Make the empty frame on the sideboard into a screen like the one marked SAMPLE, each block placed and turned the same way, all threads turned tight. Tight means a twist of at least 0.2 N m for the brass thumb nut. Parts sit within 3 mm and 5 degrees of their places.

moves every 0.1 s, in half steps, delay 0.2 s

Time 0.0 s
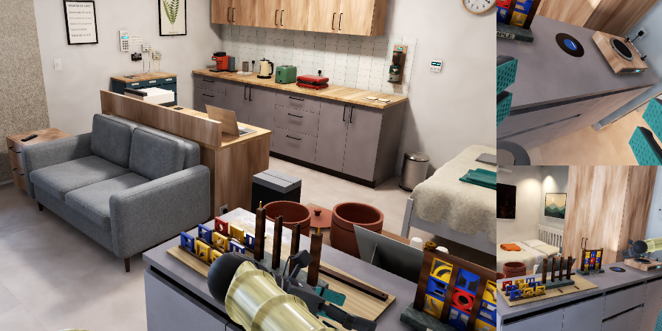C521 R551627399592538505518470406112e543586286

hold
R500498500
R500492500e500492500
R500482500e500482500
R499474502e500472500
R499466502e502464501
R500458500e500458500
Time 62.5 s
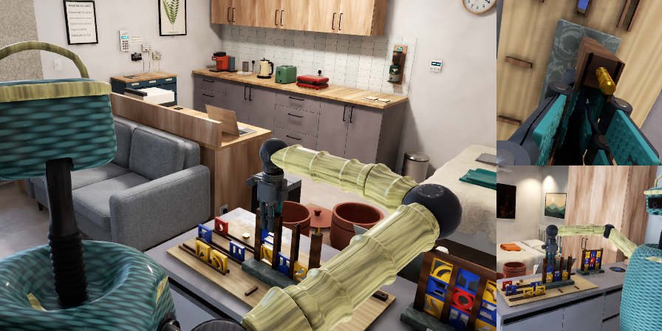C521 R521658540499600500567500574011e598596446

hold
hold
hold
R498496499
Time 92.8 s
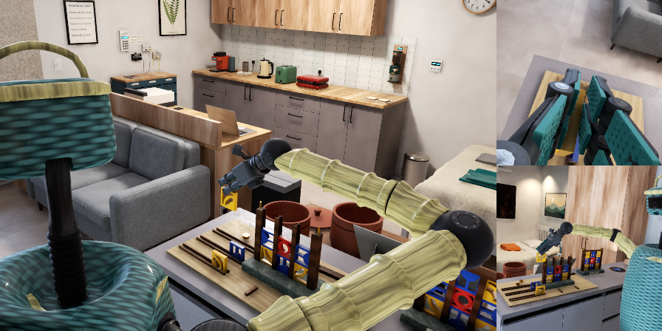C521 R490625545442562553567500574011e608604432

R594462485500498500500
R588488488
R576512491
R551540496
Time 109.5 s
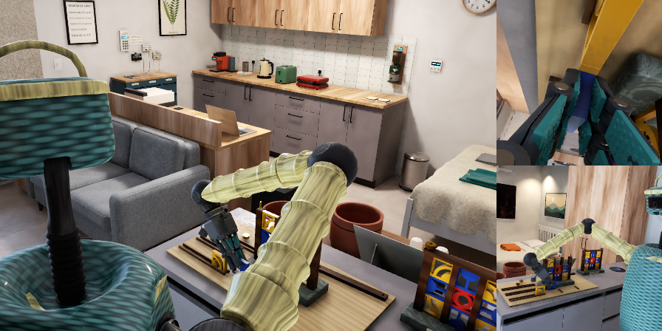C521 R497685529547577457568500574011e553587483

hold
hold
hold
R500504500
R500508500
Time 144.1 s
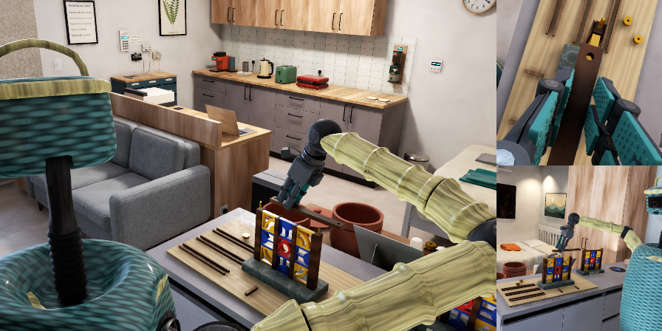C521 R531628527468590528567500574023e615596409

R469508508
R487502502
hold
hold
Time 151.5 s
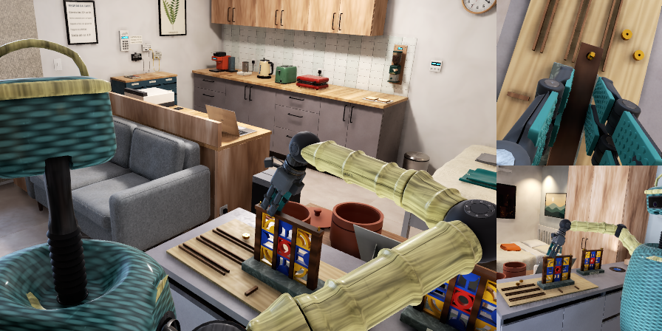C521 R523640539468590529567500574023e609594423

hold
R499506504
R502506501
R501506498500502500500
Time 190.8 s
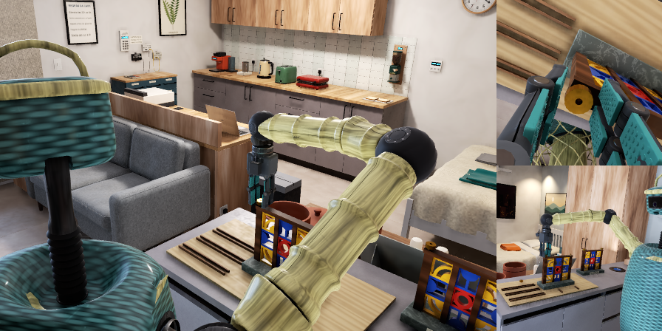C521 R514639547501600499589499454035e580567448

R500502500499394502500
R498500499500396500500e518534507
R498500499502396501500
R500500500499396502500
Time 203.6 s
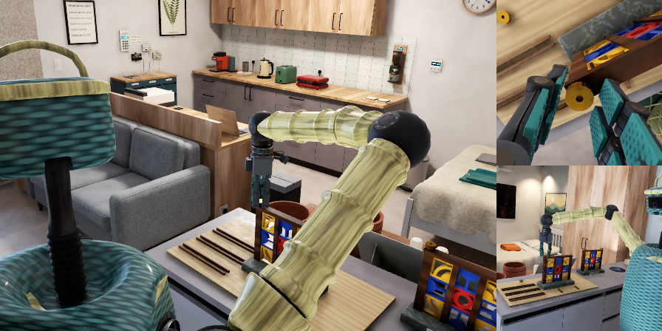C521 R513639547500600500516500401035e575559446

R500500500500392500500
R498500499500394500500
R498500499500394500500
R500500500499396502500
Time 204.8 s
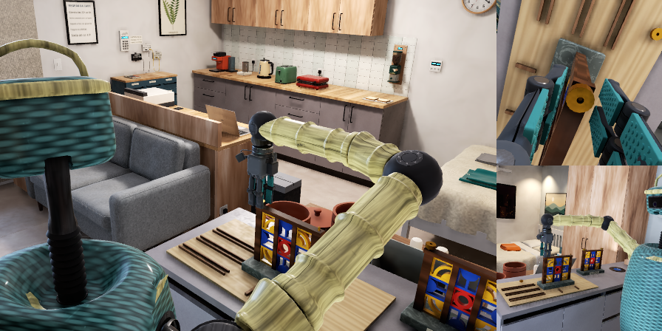C521 R514639547501600500554499584035e587580451

R497500500499432502500
R499500502500472500500
hold
R497500497500500500465
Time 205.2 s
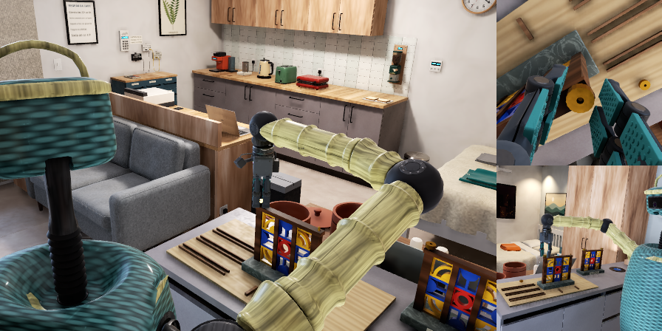C521 R514639547500600501497499600035e589585452

hold
hold
hold
R500498500500504500500
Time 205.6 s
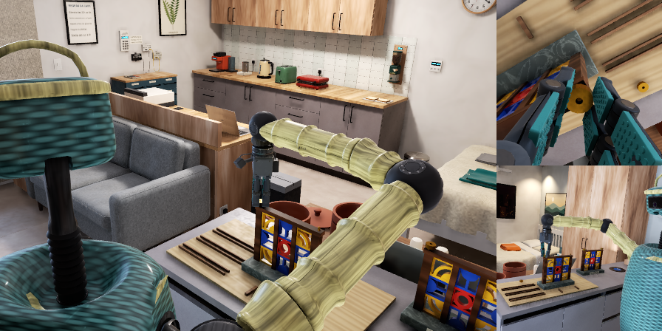C521 R513639547500600501496499600021e589585452

R500498500500536500500
R500498500498578499500
R500498500500600497500
R500498500500606497500
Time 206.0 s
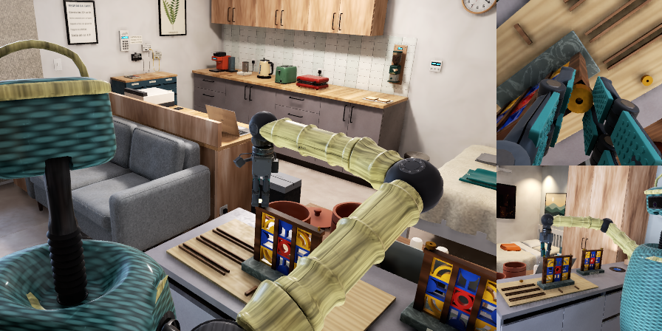C521 R513639547500600501515499599020e588585452

R500498500501606498500e491478495
R500498500501606498500
R500498500501604498500
R500498500500606497500
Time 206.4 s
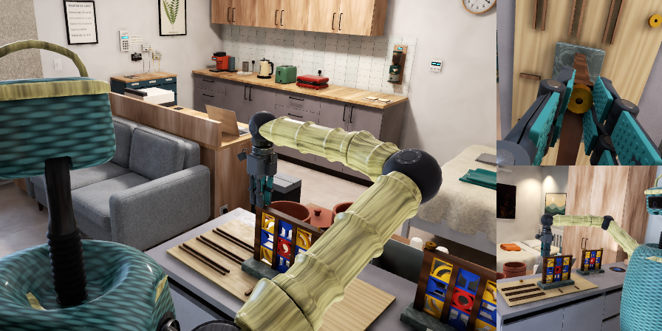C521 R513639547500600500581500559020e586579451

R500498500500606497500
R500498500500606497500
R500500500500496500500
hold
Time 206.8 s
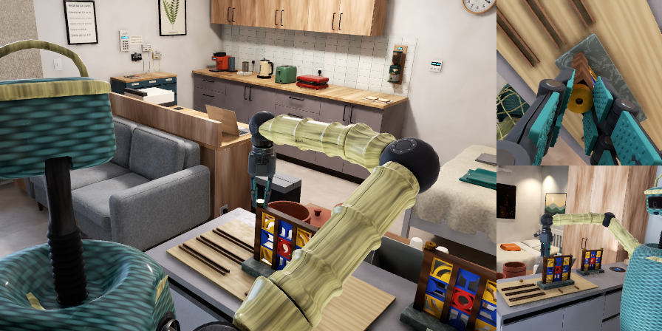C521 R513639547500600499599500484021e583573449

hold
hold
hold
R498500499500506500500
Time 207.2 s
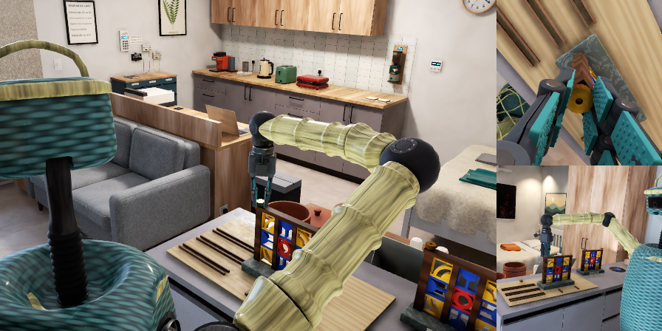C521 R513639547500600499600500495021e583573449

R498500499500516500500
R500500500500520500500
R500500500500518500500
R500500500500512500500
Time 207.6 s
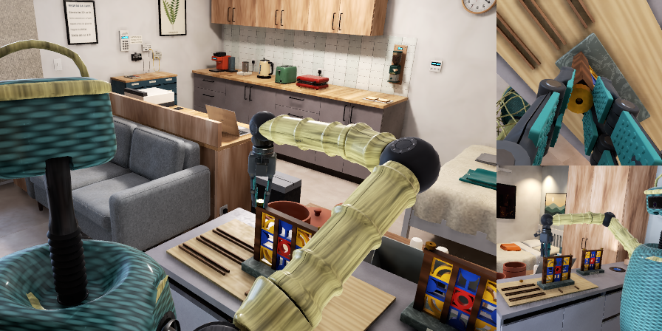C521 R513639547500600499599500488021e583572449

hold
hold
R498500499498506499500
R498500499500508497500
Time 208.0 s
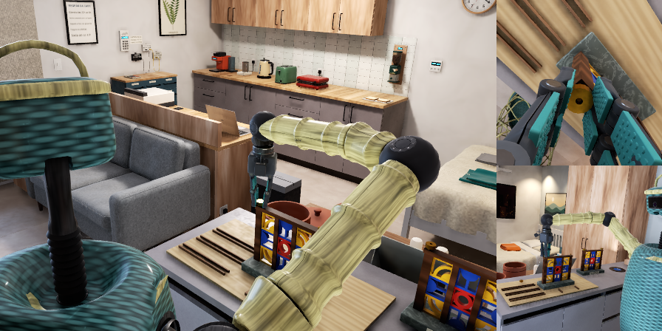C521 R513639547499600499598501482020e583572449

R498500499501508498500
R500500500500506500500
hold
hold
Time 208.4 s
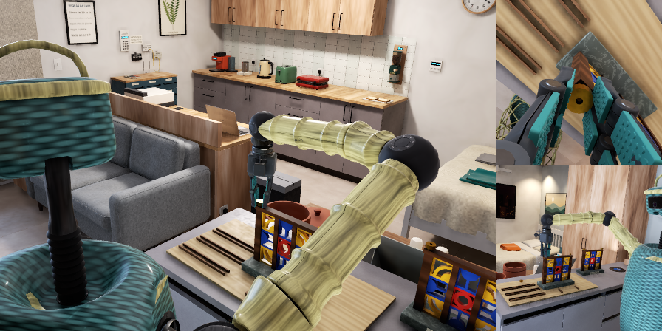C521 R513639547500600500598500479021e583571449

R500500500500502500529
hold
hold
R497498500
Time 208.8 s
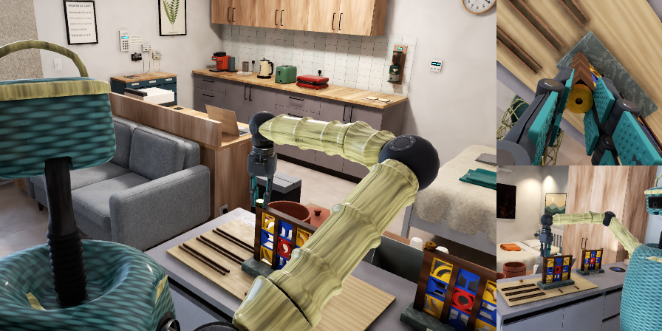C521 R513639547500600499598500478031e583571449

hold
hold
R498490499
R500474500
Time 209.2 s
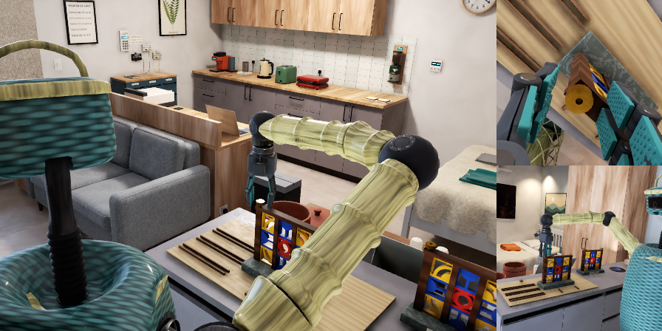C521 R513639547500600499597500477050e583571449

R500458506500494500500
R500448516500484500500
R501462530500476500500
R503490542500468500500
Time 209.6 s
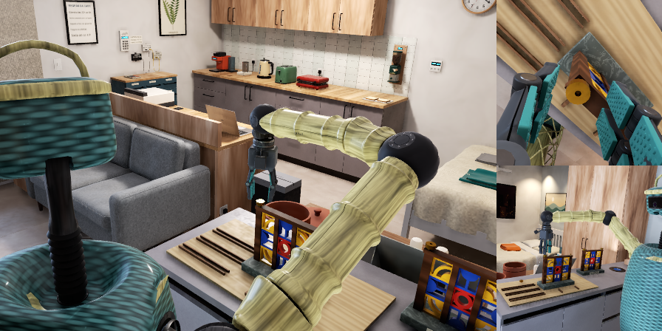C521 R514633548500600499598500481050e582570448

R505516549500464500500
R505528546500462500500
R505532544500462500500
R505532541503462500500
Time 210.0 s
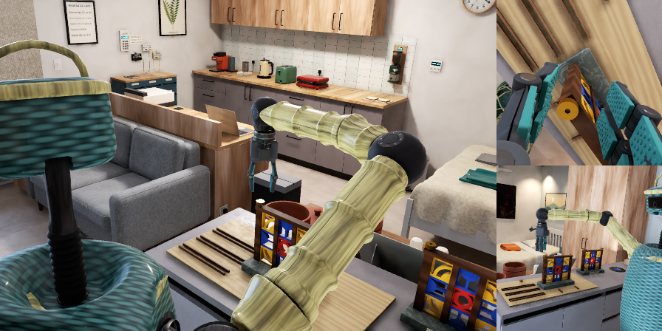C521 R515631557500600499600500505050e578571454

R503532542503462500500
R503532542500462500500
R503532542500462500500
R503534542502462501500
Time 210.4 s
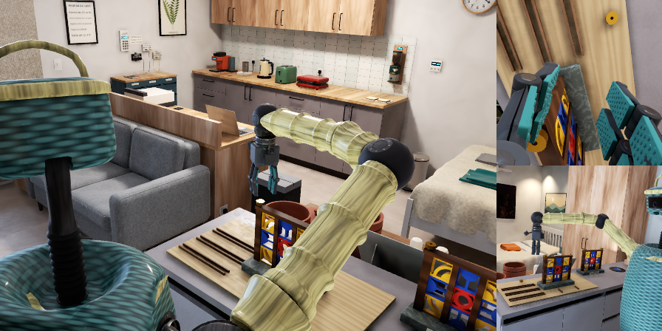C521 R516638566500600500594500534050e576577461

R503532542502464501500
R505532544503464500500
R503534542501462498500
R503534539500462500500
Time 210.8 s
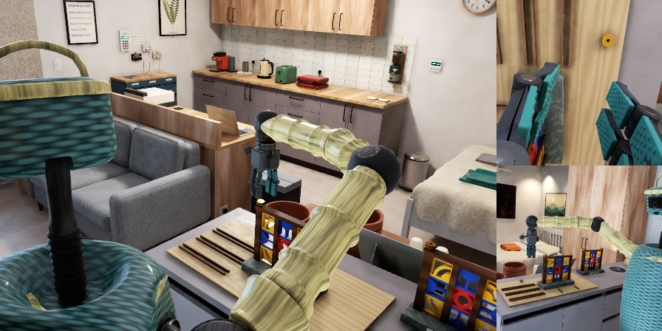C521 R517646576499600499581501559050e572583468

R503538537500462500500
R504540532502462501500
R502544528502462501500
R502546525502464501500
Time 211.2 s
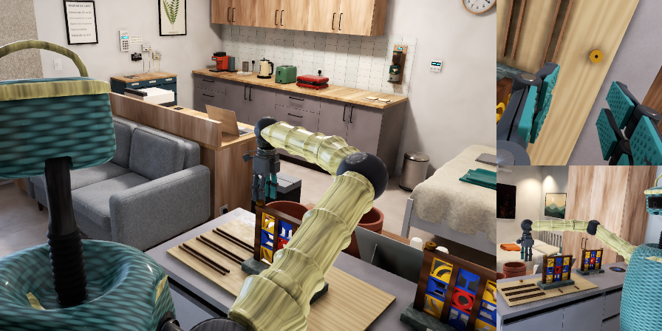C521 R518654584500600499561501579050e568590474

R500548521500462500500
R501552517501462498500
R501552511503464500500
R501552508502464501500
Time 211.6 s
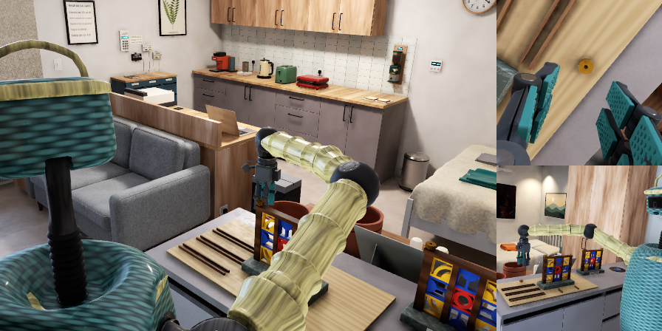C521 R519664590499600499535501593050e566597479

R500556506500466500500
R499564504500472500500
R499556502500482500500
R500538500
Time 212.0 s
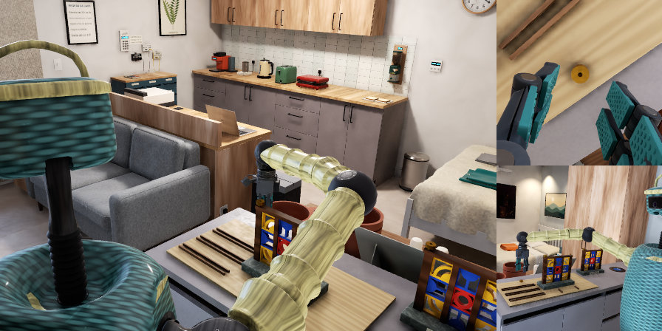C521 R519676591499600499510501599050e566604481

R498520499
hold
hold
hold
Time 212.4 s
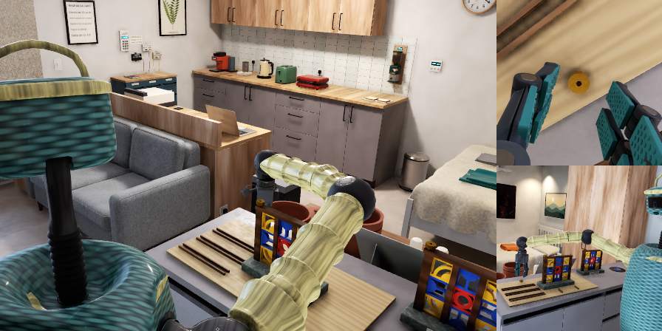C521 R519684592499600499505501600050e566608482

R501512498
R501528498
R498542499
R498544499502500501500
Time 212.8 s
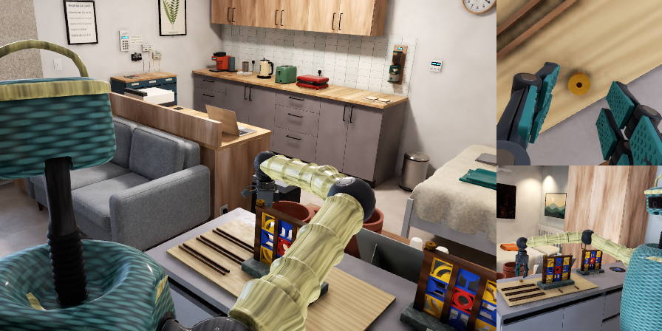C521 R519686591500600499505501600050e566609482

R498536499
R500524497
R498510499
hold
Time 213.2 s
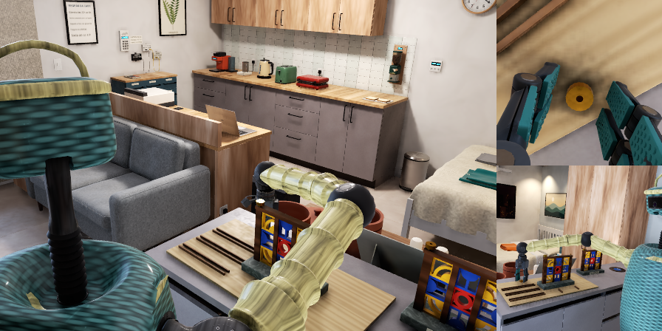C521 R519694591499600500505500600050e566613483

hold
R500498500500500500460
R500500500500500500460
R500500500500500500460
R498500499500500500462
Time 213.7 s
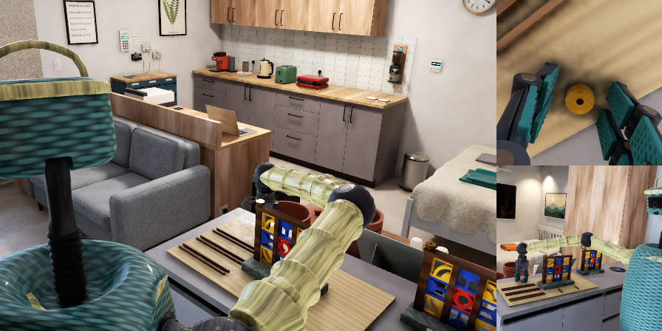C521 R519695591499600500505500600046e567614483

R498498499
hold
R500488500
R500472500
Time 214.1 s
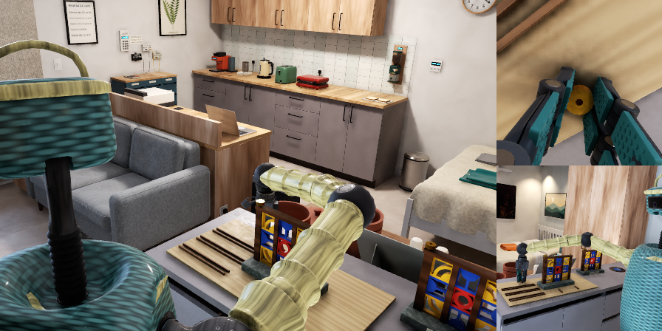C521 R519695591499600500505500600021e567614483

R501448498500494500500
R502420494500486500500
R506408490500476500500
R513412485500468500500
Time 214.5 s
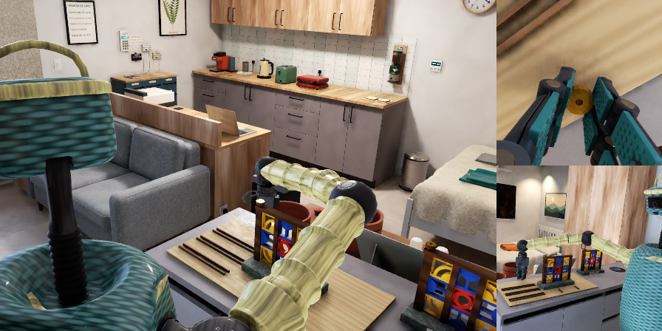C521 R519687591499600500502500600021e567611482

R518422479498464499500
R525430474498464499500
R533436465499464502500
R539444457499464502500
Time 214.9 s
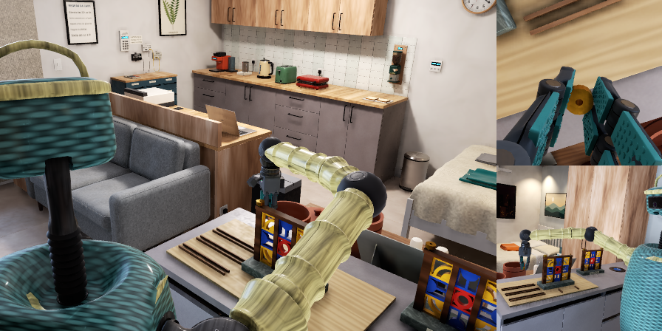C521 R523669587499600500478500597021e570603477

R543452450500462500500e549490455
R547462445498462499500
R546466442497464500500
R543466440497464500500
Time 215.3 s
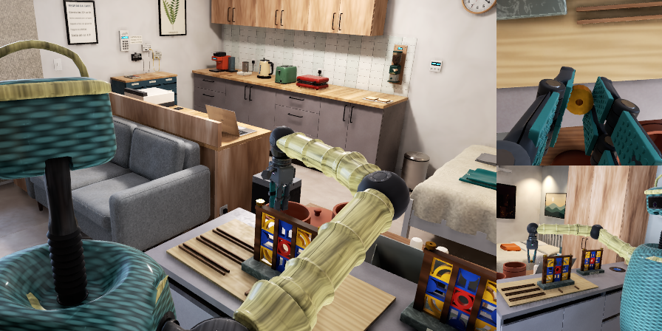C521 R532658577499600501451499587021e579599468

R537466437499462502500
R536466436499462502500
R533466433498464499500
R530468431498464499500
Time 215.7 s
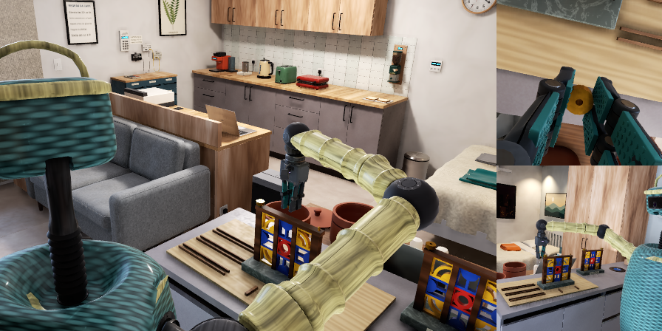C521 R541650564499600500429499570021e591597456

R525466430497462500500
R524466429497462500500
R521466429497464500500
R517466428499464502500
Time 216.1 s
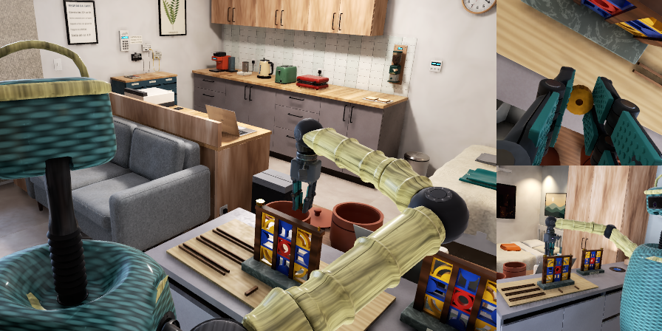C521 R547643549500600500412500548021e600596443

R515466426499462502500
R514468425498462499500
R512468427498464499500e527512450
R508466428497466500500
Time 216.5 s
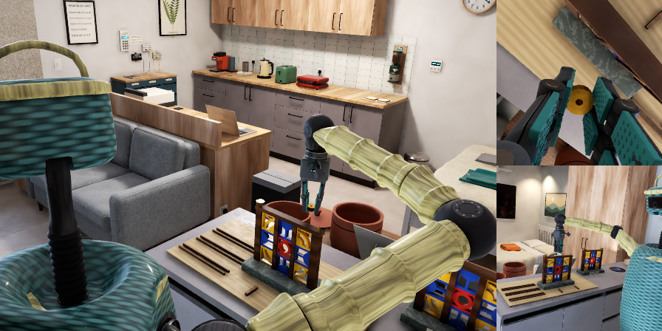C521 R552636533500600500402500521021e607597430

R507478433497474500500
R505496441497482500500
R501510459499490502500
R498520480499496502500
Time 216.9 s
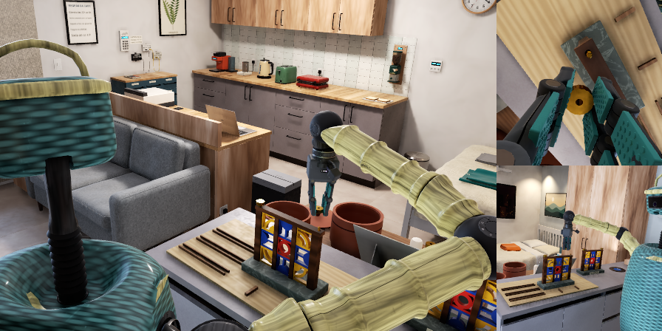C521 R554631518500600500400500499021e613599418

R500518494
hold
R497500500
hold
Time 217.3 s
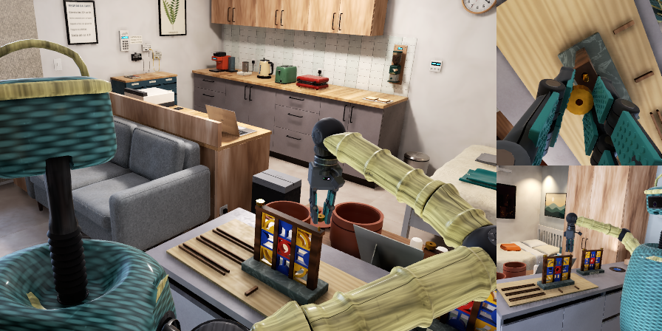C521 R554634514500600499400500496021e615602414

hold
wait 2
R499500502
hold
hold
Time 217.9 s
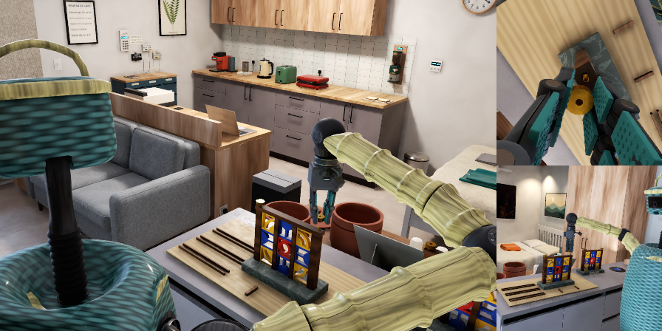C521 R554634514500600499400500496021e615602414

hold
R496500489
R496502480
R497504479
R499506486
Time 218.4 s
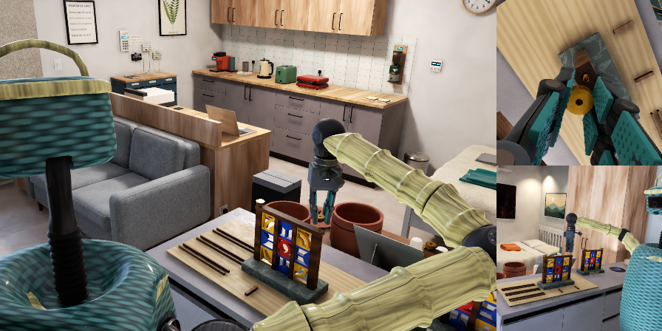C521 R554634514500600499400500496021e615602413

R498506493
hold
hold
hold
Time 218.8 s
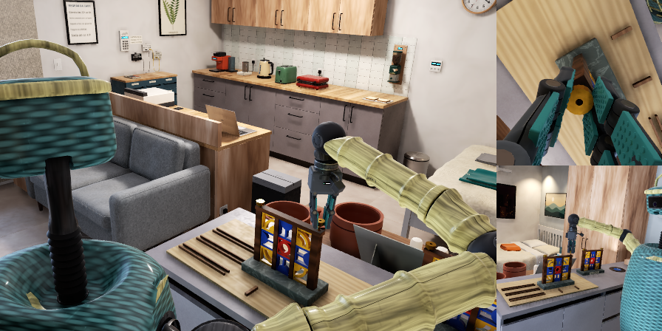C521 R554636510500600499400500496021e616603411

R497500500
R497504500
R498508499
R500510500
R500510500
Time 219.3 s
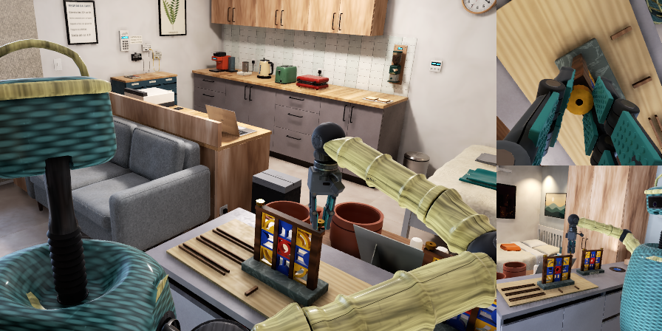C521 R554636510500600499400500496021e616604411

R498510499
R498506499
hold
hold
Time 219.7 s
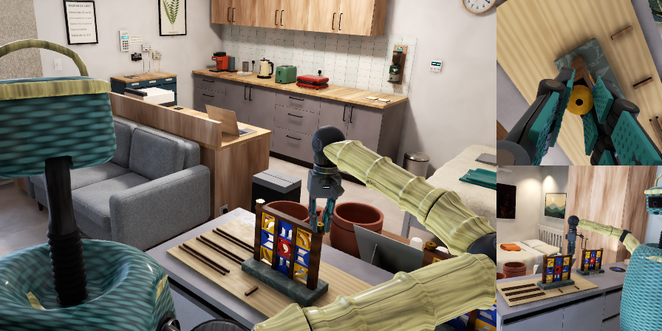C521 R554639511499600499400499496021e617604411

R500502500501542498500
R500502500501584498500
R500502500501600498500e500498497
R500502500500600497500
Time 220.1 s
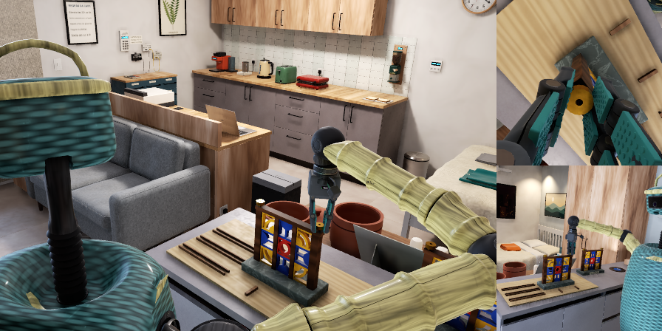C521 R554639511499600500401499517021e617604410

R500502500500602497500
R500502500501602498500
R500502500500602500500
R500502500500600500500e500496497
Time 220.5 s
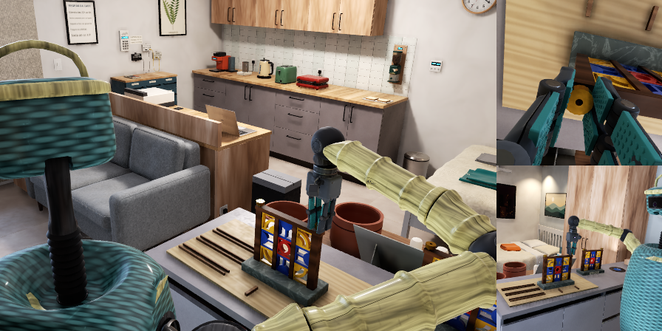C521 R554639511500600500440500580021e617603410

R500502500500600497500
R500502500498600499500
R500502500500602500500
R500502500501602498500e498496499
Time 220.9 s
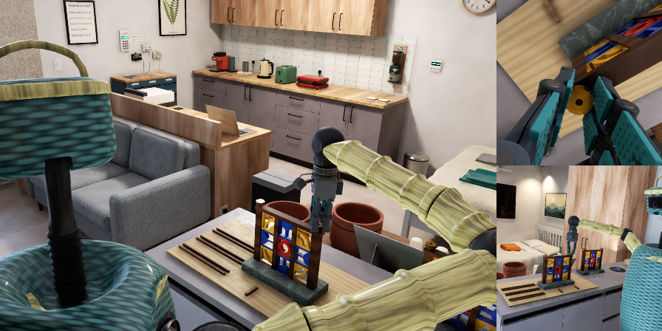C521 R554639511500600500511500599021e616601409

R500502500500600497500
R500502500498600499500
R500502500500602500500
R500502500501602498500
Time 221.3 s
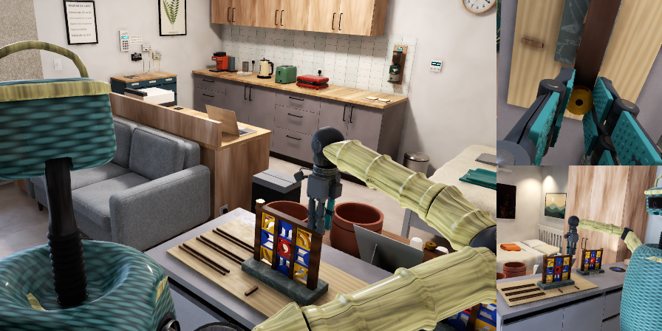C521 R554639511500600500576500565021e616599409

R500502500500600497500e498492499
R500502500500600497500
R500502500500600497500
R500502500500602497500
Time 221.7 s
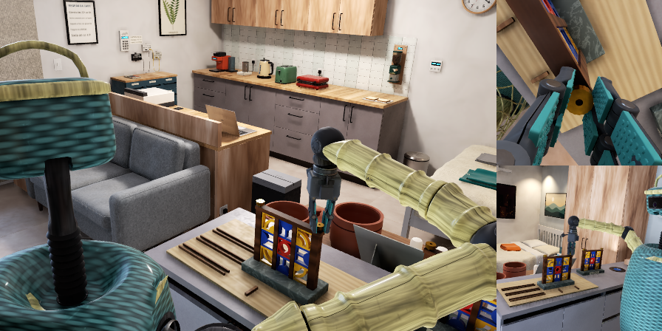C521 R554639511500600500600500494021e615597408

R500502500500604497500e498494499
R500502500501604498500
R500502500500604500500
R498502499498606499500
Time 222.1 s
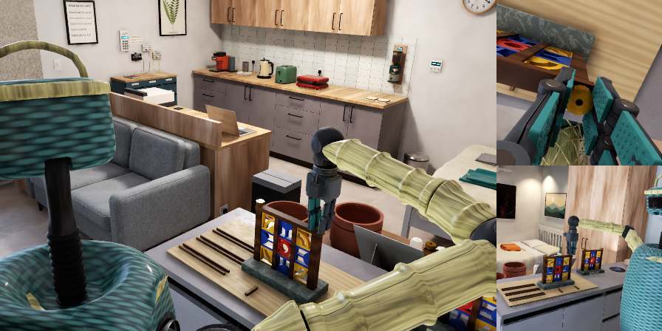C521 R554639511500600500568500426021e615595407

R498502499500606497500
R498502499498600499500e498492499
R498502499498566499500
hold
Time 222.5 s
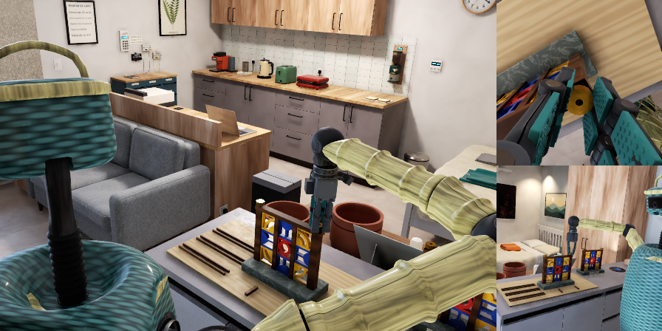C521 R554639511500600500495500400021e614592406

hold
hold
R498498499500500500500
hold
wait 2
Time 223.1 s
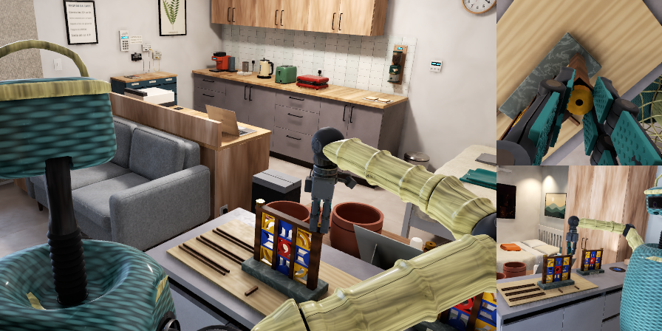C521 R554639511500600500475500403021e614592406

R498500499500500500514
hold
hold
R499498502
R499498502500486500500
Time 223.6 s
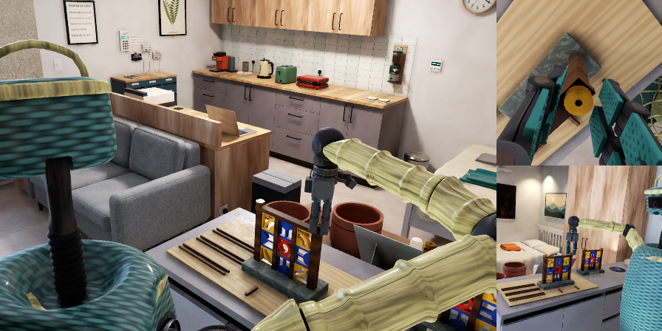C521 R554639510500600500475500403035e614592406

R498500499498448499500
R498502499500414500500
R498500499500400500500
R500498500500396500500e505516504
